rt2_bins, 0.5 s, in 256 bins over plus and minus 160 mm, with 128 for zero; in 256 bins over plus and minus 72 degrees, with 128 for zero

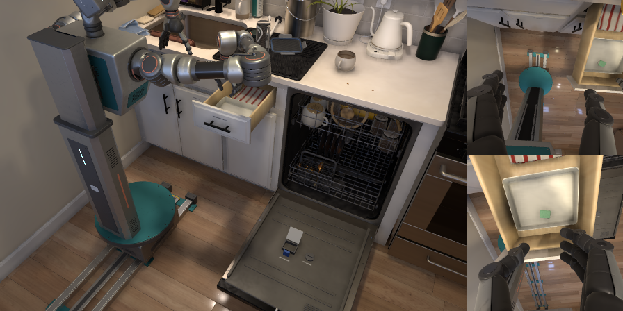R 384 -376 911, -1 0 -100, -5 -100 0, 50, tips 0 -35 145, 23 32 146, 0 32 146, -23 32 146. L 408 -90 1036, 0 0 -100, 0 -100 0, 126, tips 0 76 145, 23 -74 147, 0 -74 147, -23 -74 147. Base. Camera -844 -1103 1801, 64 37 -67, 49 -87 -1

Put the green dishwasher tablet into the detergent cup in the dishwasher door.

0 128 128 128 128 128 128 155 128 128 128 128 128 128 128 128 128 128 128 128 128 128 128 128 128 128 0 128 128 128 128 128 128 128 128 128 128 128 128 143 128 128
